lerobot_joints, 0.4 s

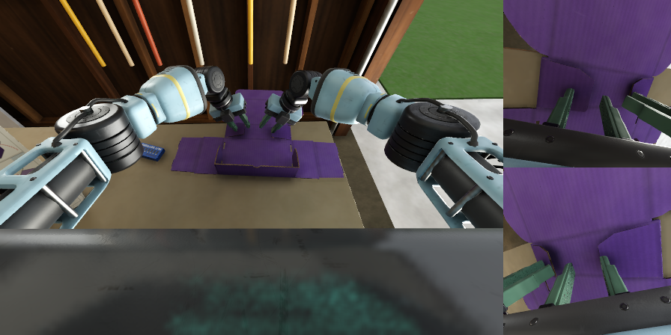R joints 91 13 -92 46 104 -57 32, 640 -60 896, 13 43 -89, -5 -90 -44, 40. L joints 90 5 -87 36 99 -63 23, 644 37 897, 9 -40 -91, -6 -92 40, 41. Torso joints 488. Base. Head 0 56. Camera 123 0 1399, 56 0 -83, 0 -100 0
{"right_j1.pos": 91.2, "right_j2.pos": 12.7, "right_j3.pos": -92.2, "right_j4.pos": 46.4, "right_j5.pos": 103.7, "right_j6.pos": -57.4, "right_j7.pos": 31.6, "right_grip.pos": 36, "left_j1.pos": 90.2, "left_j2.pos": 5.2, "left_j3.pos": -87.2, "left_j4.pos": 36.1, "left_j5.pos": 99.4, "left_j6.pos": -63.2, "left_j7.pos": 22.9, "left_grip.pos": 37, "t1.pos": 488.1, "forward.pos": 0.0, "left.pos": 0.0, "turn_left.pos": 0.0, "pan.pos": -0.1, "tilt.pos": 56.0}

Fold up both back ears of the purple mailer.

{"right_j1.pos": 90.5, "right_j2.pos": 16.6, "right_j3.pos": -94.3, "right_j4.pos": 54.7, "right_j5.pos": 99.3, "right_j6.pos": -51.3, "right_j7.pos": 37.8, "right_grip.pos": 36, "left_j1.pos": 88.6, "left_j2.pos": 7.8, "left_j3.pos": -89.4, "left_j4.pos": 43.4, "left_j5.pos": 96.5, "left_j6.pos": -56.4, "left_j7.pos": 28.5, "left_grip.pos": 37, "t1.pos": 487.9, "forward.pos": 0.0, "left.pos": -0.2, "turn_left.pos": 0.0, "pan.pos": 0.0, "tilt.pos": 56.0}
